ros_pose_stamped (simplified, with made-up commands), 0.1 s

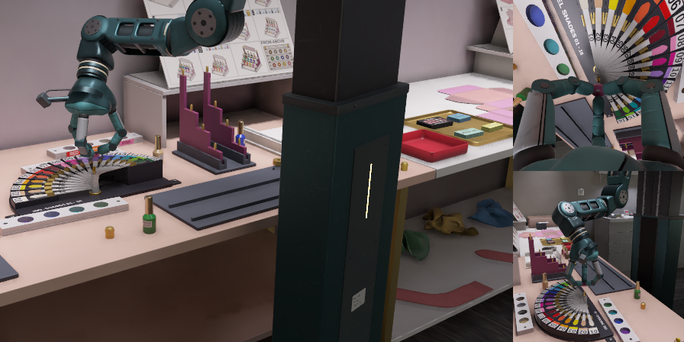R 383 144 93, 0 0 -100, 48 -88 0, 16, tips 0 -17 136, 14 8 137, -14 8 137. Base. Camera -741 1040 564, 58 -74 -33, -78 -63 4
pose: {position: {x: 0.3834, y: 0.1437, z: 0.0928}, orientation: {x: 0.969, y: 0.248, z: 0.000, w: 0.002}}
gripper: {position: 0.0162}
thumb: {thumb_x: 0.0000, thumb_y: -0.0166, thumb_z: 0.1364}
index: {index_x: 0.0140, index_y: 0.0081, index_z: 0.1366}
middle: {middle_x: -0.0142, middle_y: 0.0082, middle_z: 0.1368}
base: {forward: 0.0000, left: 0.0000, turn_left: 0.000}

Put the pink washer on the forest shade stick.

pose: {position: {x: 0.3828, y: 0.1429, z: 0.0877}, orientation: {x: 0.969, y: 0.248, z: 0.000, w: 0.002}}
gripper: {position: 0.0014}
thumb: {thumb_x: 0.0000, thumb_y: -0.0136, thumb_z: 0.1345}
index: {index_x: 0.0100, index_y: 0.0051, index_z: 0.1337}
middle: {middle_x: -0.0094, middle_y: 0.0053, middle_z: 0.1336}
